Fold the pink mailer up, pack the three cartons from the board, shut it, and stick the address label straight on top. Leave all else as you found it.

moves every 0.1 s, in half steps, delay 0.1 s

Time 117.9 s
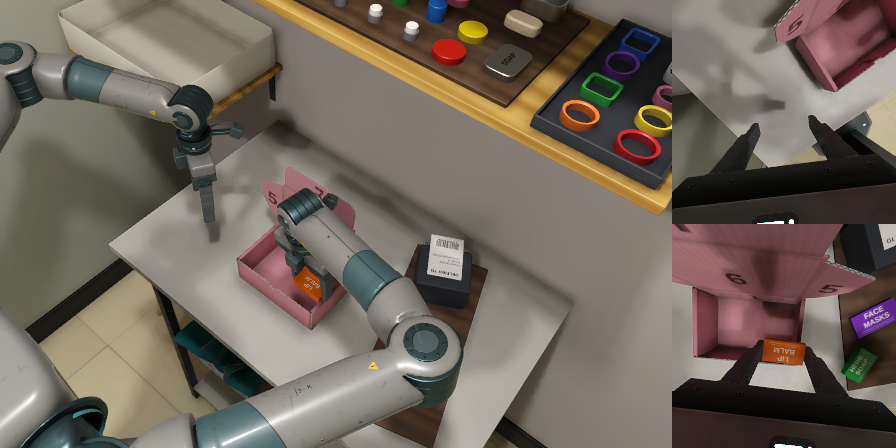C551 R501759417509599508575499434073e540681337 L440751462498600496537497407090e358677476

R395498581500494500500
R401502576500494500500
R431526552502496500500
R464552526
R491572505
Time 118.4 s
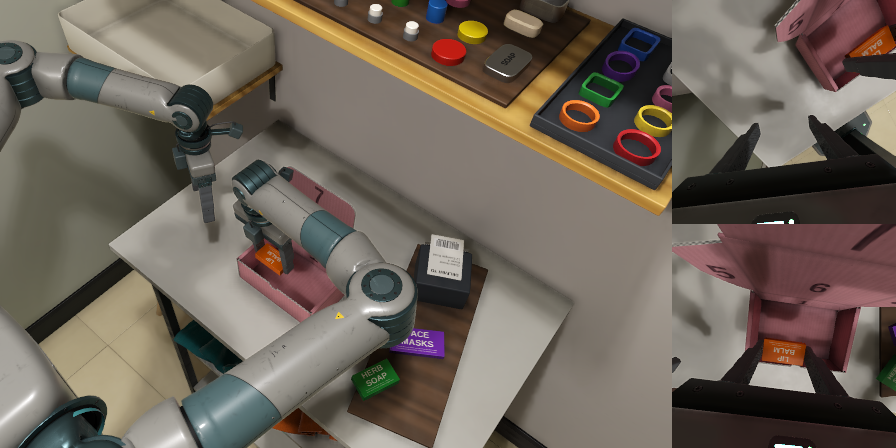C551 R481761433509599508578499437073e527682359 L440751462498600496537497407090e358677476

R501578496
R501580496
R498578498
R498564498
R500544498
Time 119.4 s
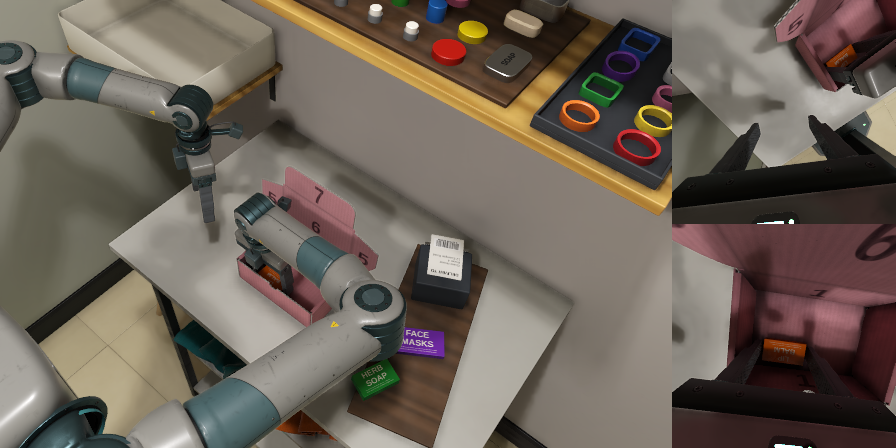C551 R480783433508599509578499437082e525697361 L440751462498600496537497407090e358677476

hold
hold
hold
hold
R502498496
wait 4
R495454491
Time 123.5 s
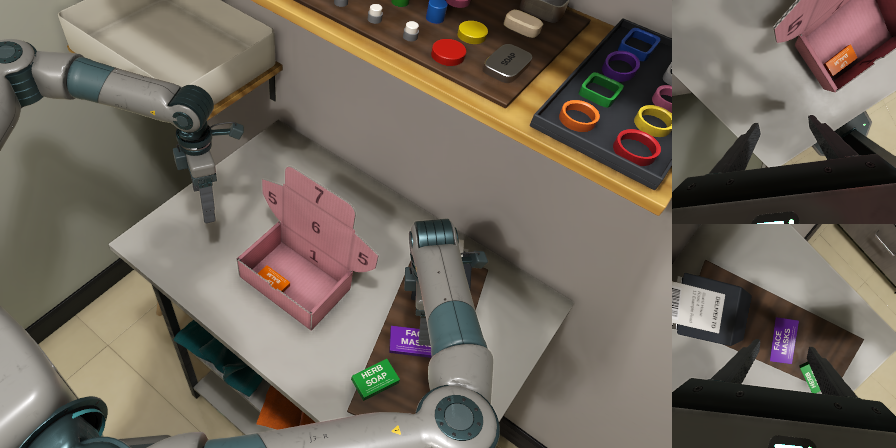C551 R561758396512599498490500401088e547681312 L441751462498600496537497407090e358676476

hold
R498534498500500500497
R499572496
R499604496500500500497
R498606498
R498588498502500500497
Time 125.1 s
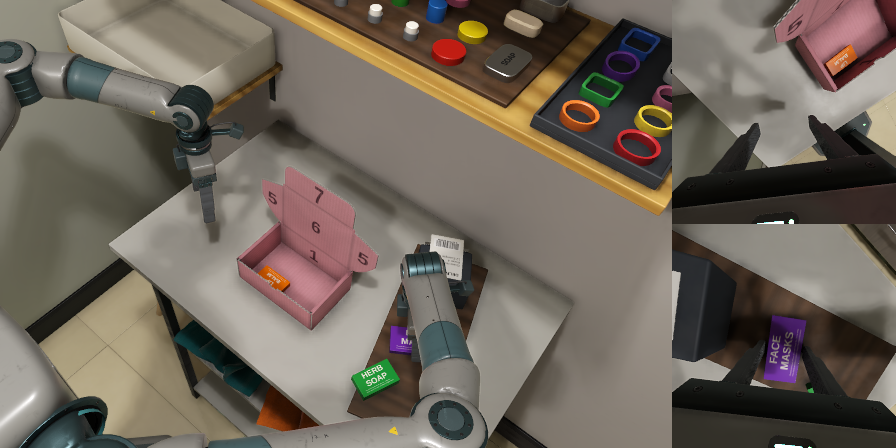C551 R561781395512599498490499400070e547692314 L440751462498600496537497407090e358676476

hold
R498498500500500500497
hold
R498498500502500500497
R498498498
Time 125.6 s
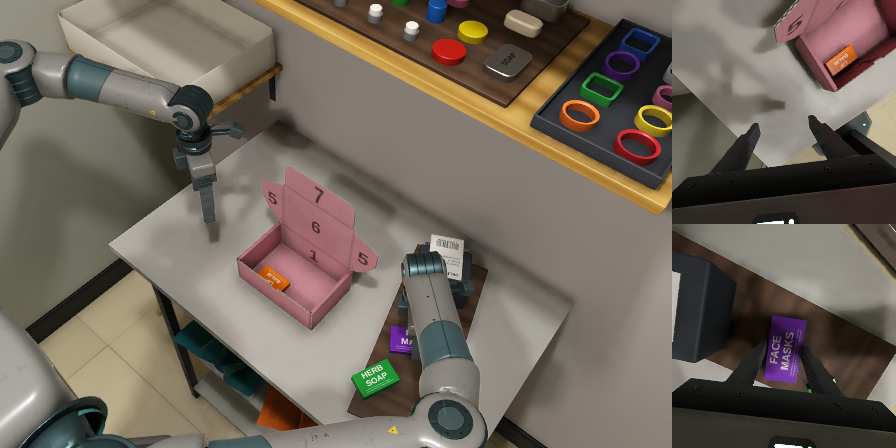C551 R561781396512599498490499401064e547692314 L441751462498600496537497407090e358676476

R498498498500500500497
hold
R498498500500500500497
hold
hold
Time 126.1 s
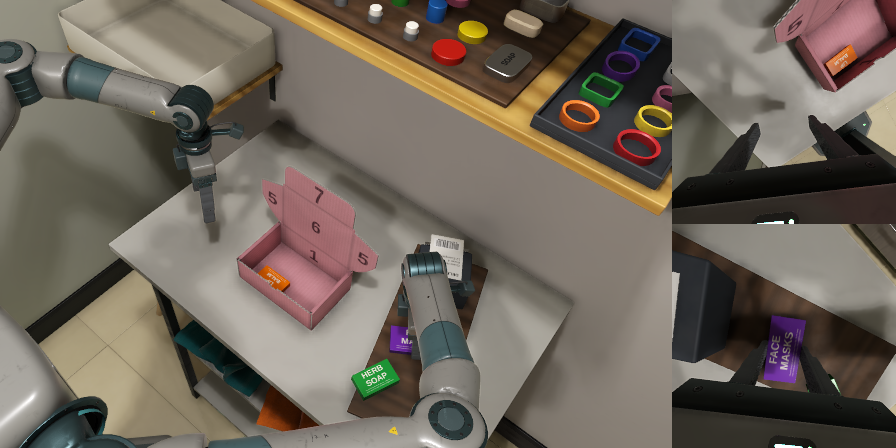C551 R561782395512599498490499401059e547693314 L441751462498600496537497407090e358676476

R498496498500500500496
R498498498500500500508
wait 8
R498462498
R496428499
R481404504500494500500
R461408509500484500500
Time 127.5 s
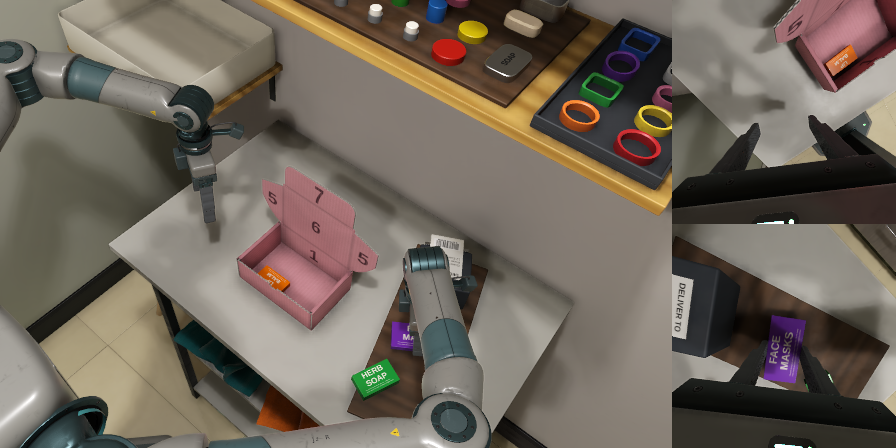C551 R560775395512599499490500400059e547690313 L441751462498600496537497407090e358676476

R435428516500472500500
R417448521500464500500
R406464524500458500500
R402472528500456500500
R401476532500456500500
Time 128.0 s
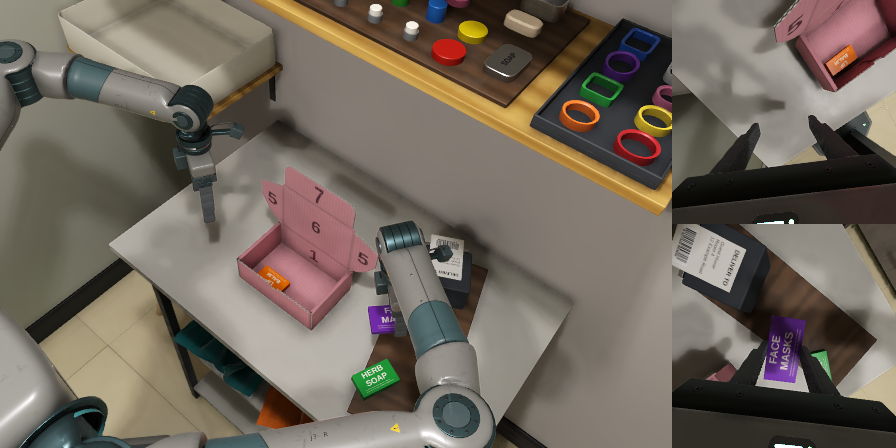C551 R546762399512599502513500401059e547684314 L440751462498600496537497407090e358676476

R400480538500456500500
R403484546500456500500e487492557
R408490553500456502500e481490570
R412494559500456502500
R413498561500456500500
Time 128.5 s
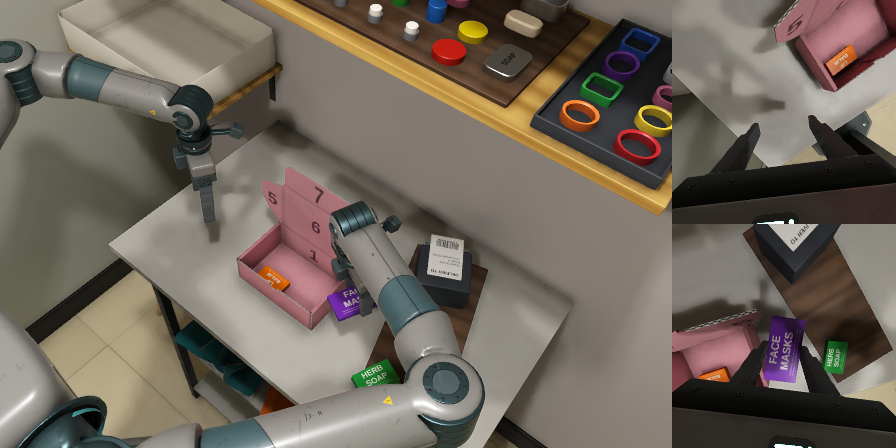C551 R525759409511599505545500411059e545681323 L440751462498600496537497407090e358676476

R415496564500456500500
R415498564500456500500
R417498564500456500500
R422502560502458500500
R444524541502470500500
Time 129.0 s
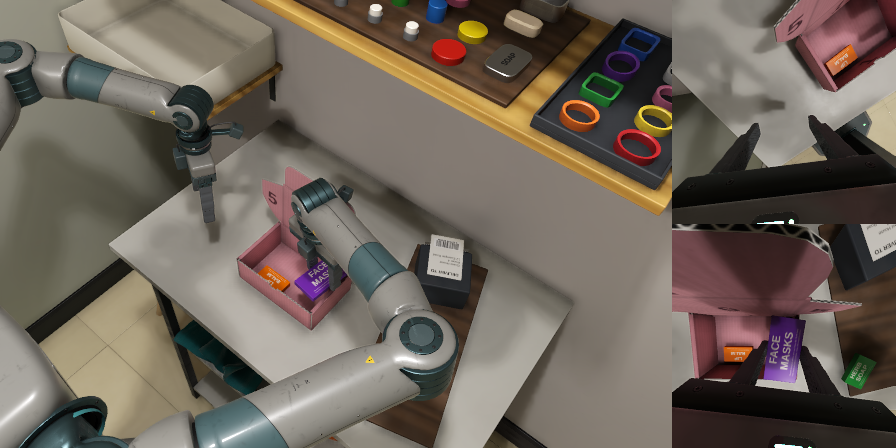C551 R507759423509599508572499430059e539681340 L440751462498600496537497407090e358676476

R471552520
R493572505
R500580500
R502580500
R500578500
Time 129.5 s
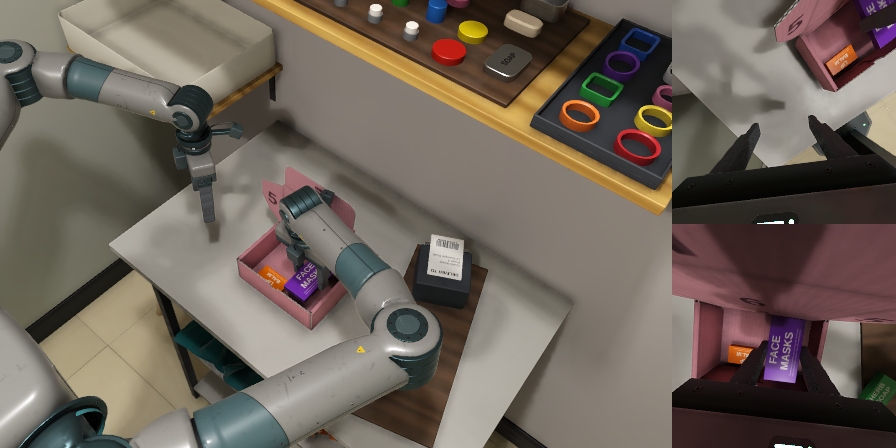C551 R502771428508599509578500438059e535688346 L440751462498600496537497407090e358676476

R500562498
R500544498
R500522498
R500508498500500500510
R500500498500500500509
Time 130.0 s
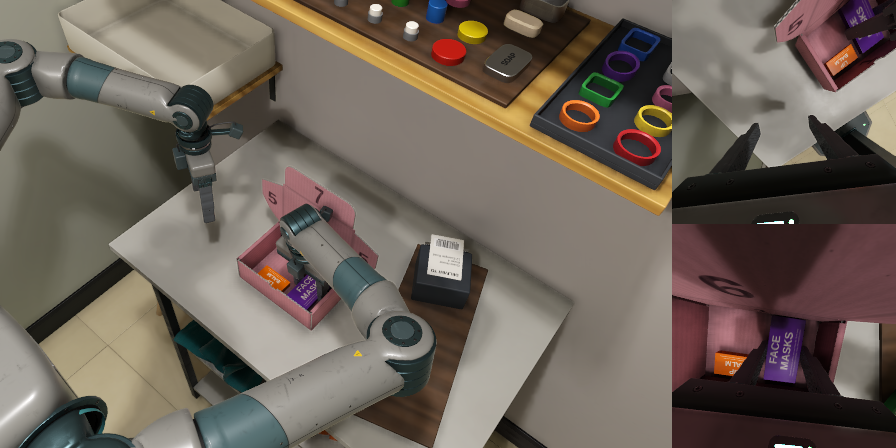C551 R502782428508599510578500438060e534696347 L440751462498600496537497407090e358676476

hold
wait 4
R495456493
R491414489e507448495
R488380482500502500500e509426491
R491376473500506500514
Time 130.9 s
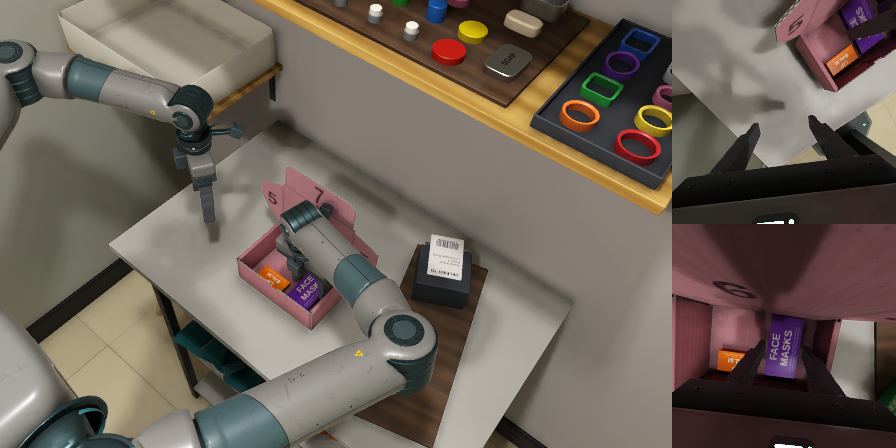C551 R502777427508599510578500438068e535693346 L440751462498600496537497407090e358676476

R505400448500512500500
R522428420498516500500
R535460398498520500500
R543478387500522502500
R548490381500522502500
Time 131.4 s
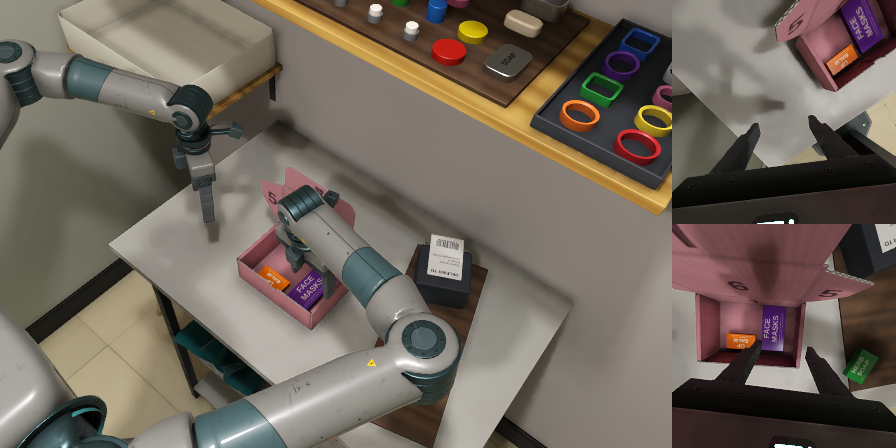C551 R504757415509599509573500431082e540680336 L440751462498600496537497407090e358676476

R552494382498522500500
R561498389498520500500
R574502397498520500500e519500387
R587504406498522500500e514502389
R594504413500522500500e508506394
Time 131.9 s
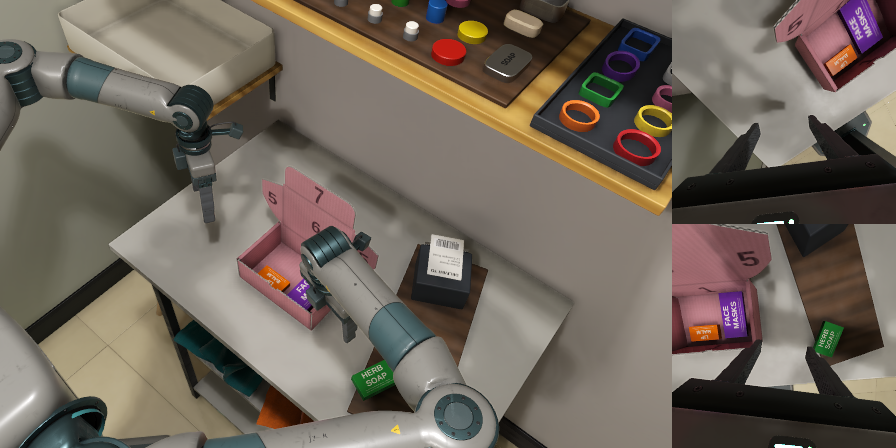C551 R516756391510599508561500421082e547681310 L440751462498600496537497407090e358676476

R595506418500522500500e503504400
R591508423500520500500e500510405
R563504446e498506439 Le504508501
R534500472
hold
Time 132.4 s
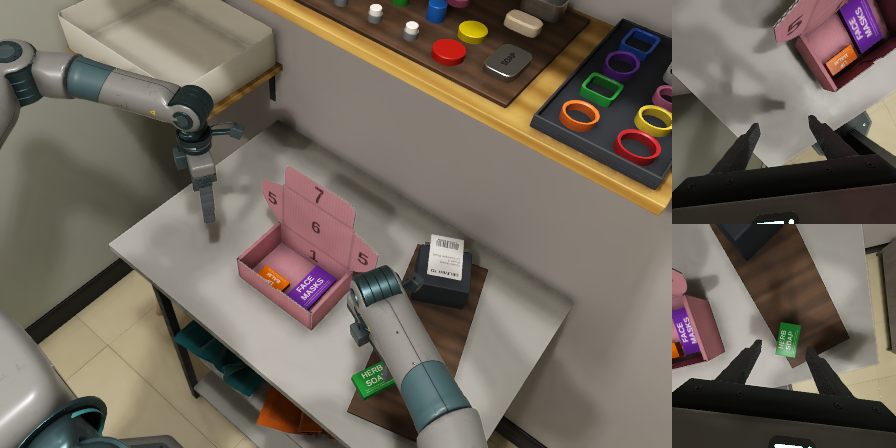C551 R536758374510599506548501412082e548681288 L441750462498600496537497407090e358676476

hold
hold
R498532500498502500497
R498566500500502500496
R498596500498502500497
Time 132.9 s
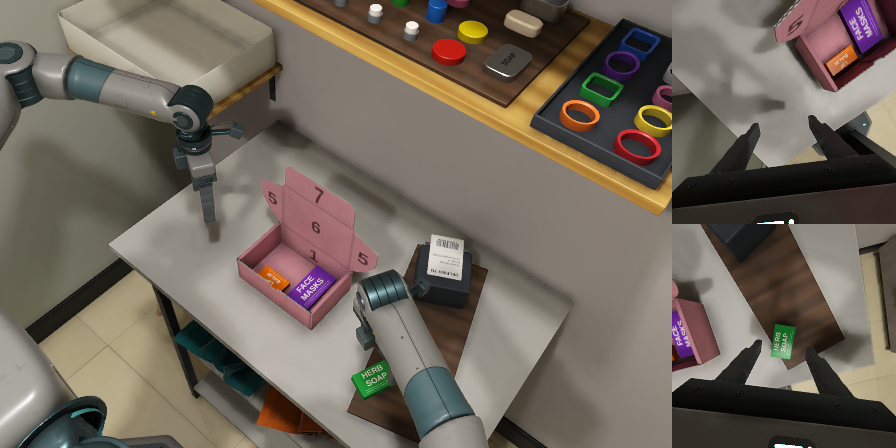C551 R537759373511599506547500412079e548682287 L440750462498600496537497407090e358677476

R498598500
R498588500500502500497
R498570498
R498544500502500498497
hold
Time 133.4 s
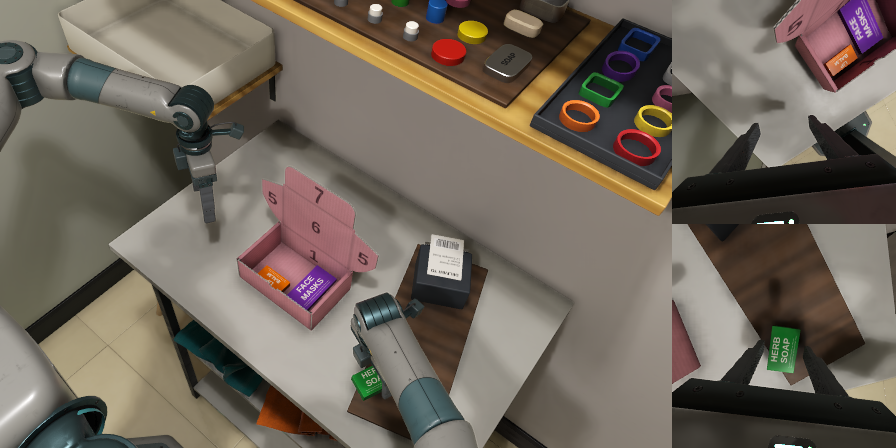C551 R537779373510599505546499411073e548691289 L441751462498600496537497407090e358677476

hold
R498498500500500500500
hold
R498498498500500500497
R498498498500500500496
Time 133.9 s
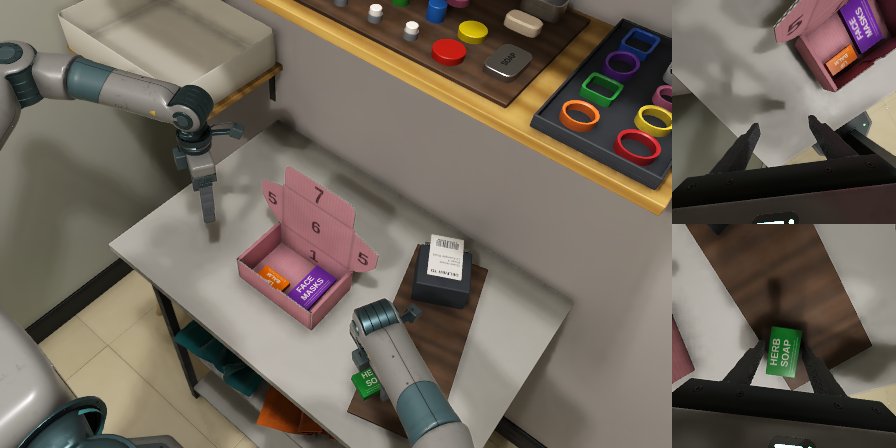C551 R537781374511599505546499411067e548692290 L441751462498600496537497407090e358677476

R498498498500500500497
hold
R498498500500500500497
hold
R498498500500500500497
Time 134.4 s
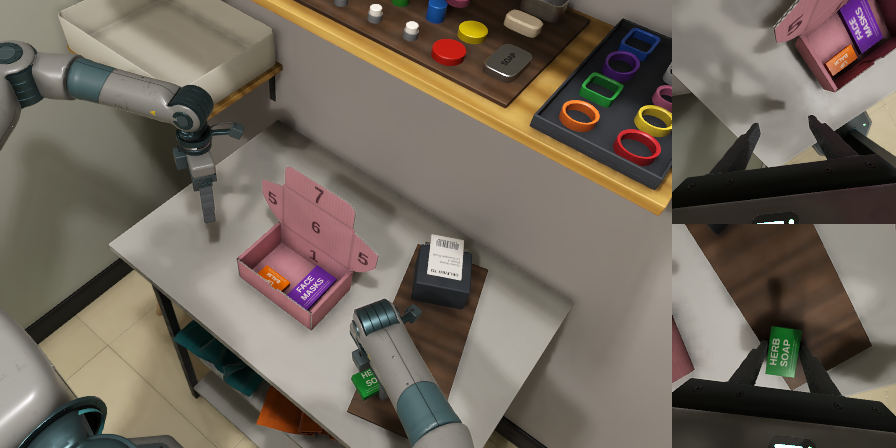C551 R538781373511599505546499411061e548692290 L441751462498600496537497407090e358677476

hold
R498496500500500500497
hold
R498496500500500500497
hold
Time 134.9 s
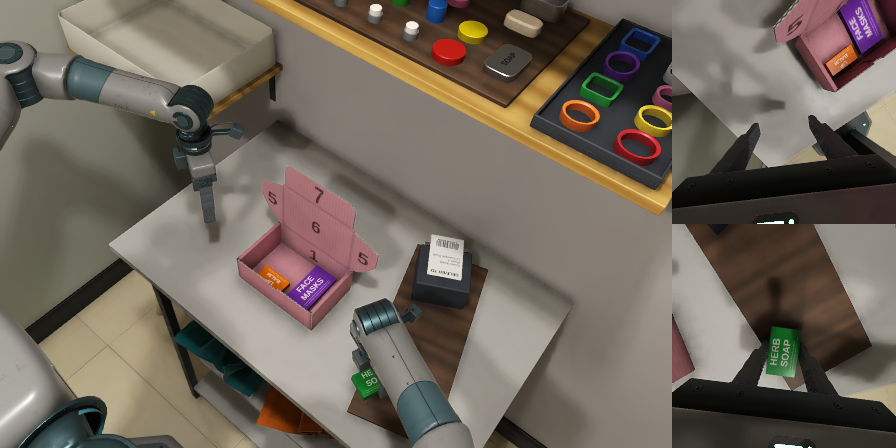C551 R537781374511599505546500411052e548692290 L441751462498600496537497407090e358677476

R498498498500500500497
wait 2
R498498500500500498496
R498498500500500498508
hold
R498498500500500500500
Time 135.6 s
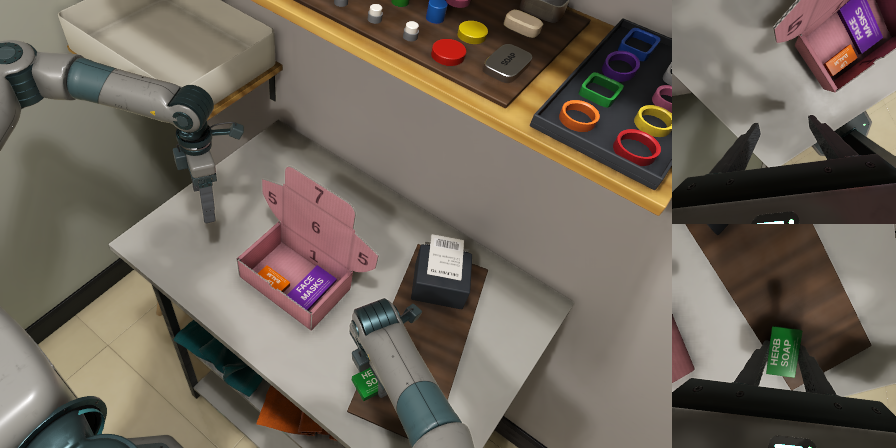C551 R537781373511599505546499411051e548692290 L441751462498600496537497407090e358677476

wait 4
R498452502e502474502
R497410510
R495390542500494500500
R490404575500488500500
R488432609500482500500
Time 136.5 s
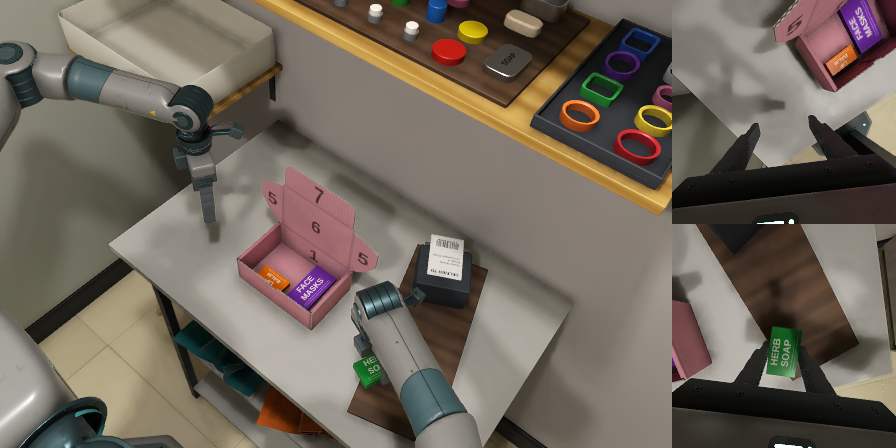C551 R537768377511599506548500412051e548687290 L440750462498600496537497407090e358677476

R486454627500478500500
R477468632500476500500
R463474630500476498500e479484628
R438480617502476498500
R418486606502476498500
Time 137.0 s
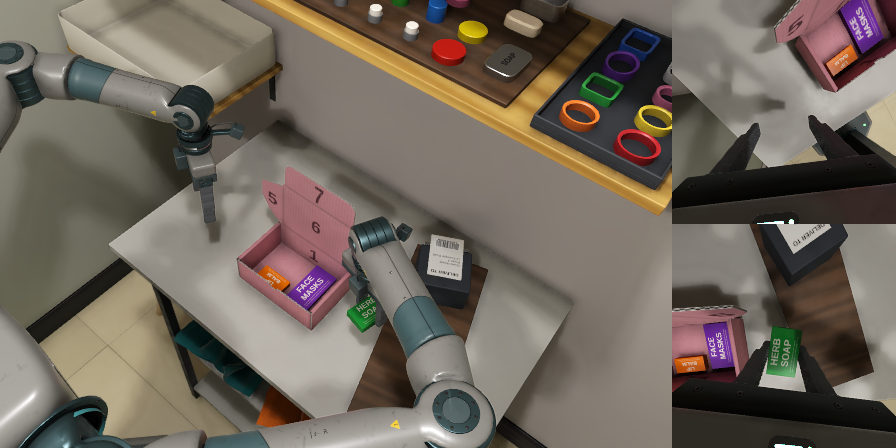C551 R533760404509599506562499421051e547682315 L441751462498600496537497407090e358677477

R399492594502476500500
R392496589500476500500
R390498587500476500500
R395504579502478500500
R426532555502484500500
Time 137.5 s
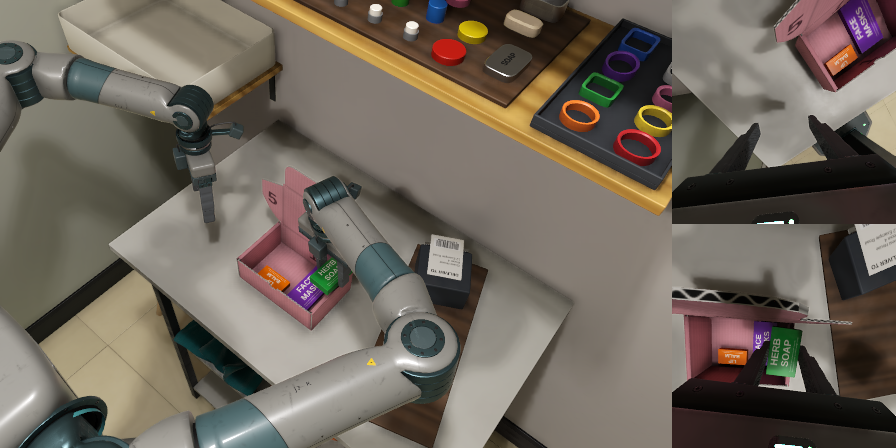C551 R511759425509599508575499434051e539682339 L440751462498600496537497407090e358677476

R462564527e478534542
R491590507
R502594500
R502576498
R500552500
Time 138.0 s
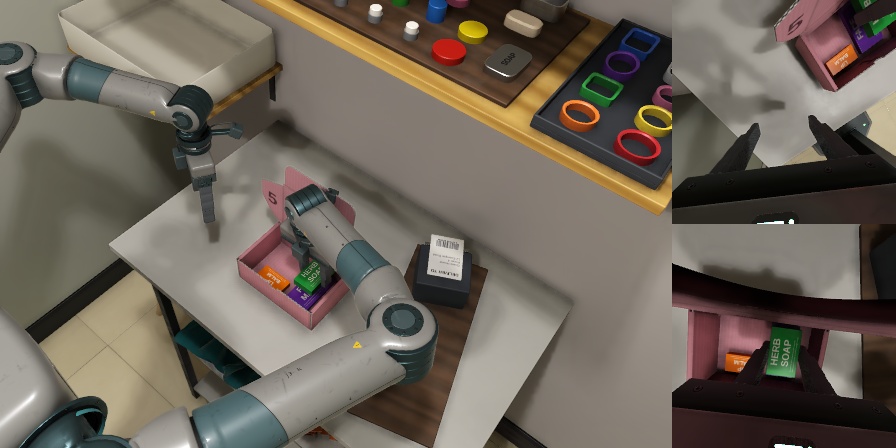C551 R505774430508599509578499438051e534689348 L440751462498600496537497407090e358677476

R500524500
R500508498500500500510
R500500498500500500509
hold
hold
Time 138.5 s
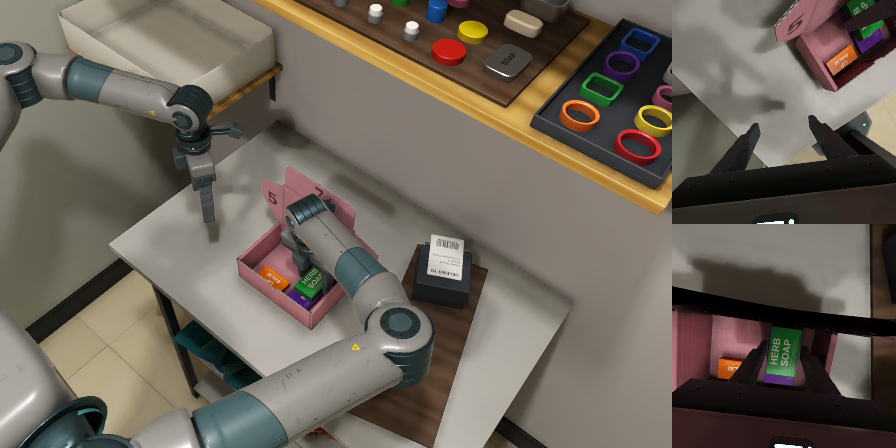C551 R505779431508599509578499438060e534693349 L440751462498600496537497407090e358677476

R498498498
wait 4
R495464491 L532486500502504500500
R490430487 L566474501502508500500
R488402482500492500500 L595464502502510500500
R491398479496484501529 L601464501502510500500e598480478
R505402474494472503500 L600464503502510498500
